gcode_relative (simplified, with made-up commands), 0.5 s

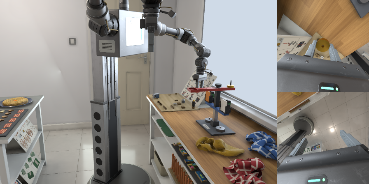R 460 -420 558, 0 0 -100, 48 -88 0, 110. L 440 461 186, 0 0 -100, -35 -94 0, 42. Base. Camera 905 -1287 629, -49 84 -26, 86 50 0

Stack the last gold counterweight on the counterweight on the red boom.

T2 G91 G1 X82.3 Y-69.8 Z57.2 A-0.1 B0.1 C19.0 S32.0
